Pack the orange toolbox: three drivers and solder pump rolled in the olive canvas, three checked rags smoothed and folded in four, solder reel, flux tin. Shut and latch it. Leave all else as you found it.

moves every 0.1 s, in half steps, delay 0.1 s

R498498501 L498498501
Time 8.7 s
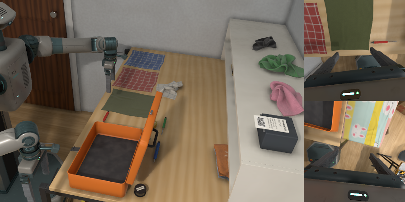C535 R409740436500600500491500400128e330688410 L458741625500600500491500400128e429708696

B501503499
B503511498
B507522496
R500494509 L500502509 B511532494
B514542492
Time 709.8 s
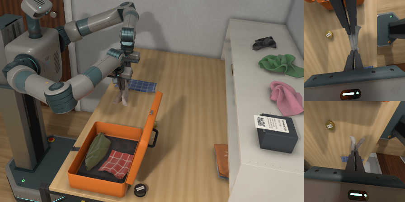C535 R477716581510589545402501519005e423665479 L482717600499600499402500519004e476648685

R495488469 L496488471e501498468
Le502502483
hold
L501500502
hold
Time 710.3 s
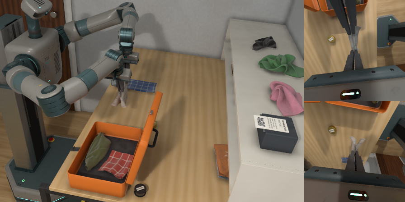C535 R477714575509589545402501519005e421665477 L481715595499600498402500519004e476647681

hold
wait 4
R496498493 L495500496
R493498483 L492500486
R488498465 L488500465
R483498448 L484500449
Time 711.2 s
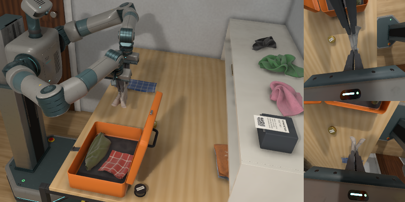C535 R476714573509589545402501519005e419665475 L480715592499600498402500519004e476647678

R479498432 L480500433e497498431
R476498422498500501500e445510461 L477500424e494498421
R474498418 L475500420e491498416
R476496417 L474500418e490502414
R476496417 L474500418e489504415
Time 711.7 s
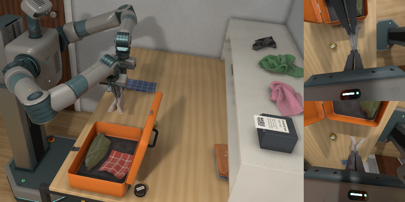C535 R472714558509589545402501519005e406668466 L476715578499600499402500519004e475646662

R476496417 L474500418e486506415
R476498417 L474500418e482506416
R476498417 L474500418e480508416
R475498420 L475502420e478510417
R476500422 L476504422e476512417
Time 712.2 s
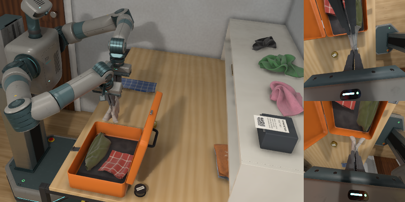C535 R467714540509589545402500519005e393672459 L471715559499600499402499519004e471647644

R476506426 L476510426
R478512430498502501500 L477514433
R479518436 L479520436
R482522441 L480524442
R483524448498500501500 L483528448
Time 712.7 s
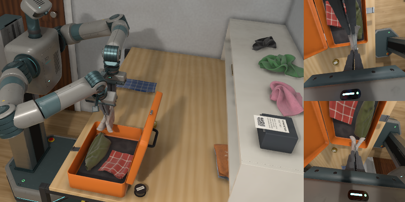C535 R463717523509589545402500520005e382676455 L466718542499600499402500519004e466650629

R485528456 L486532457
R490534469 L493536470e486524462
R496538480 L498540483
R501542490 L502544492
R507542496 L506546499
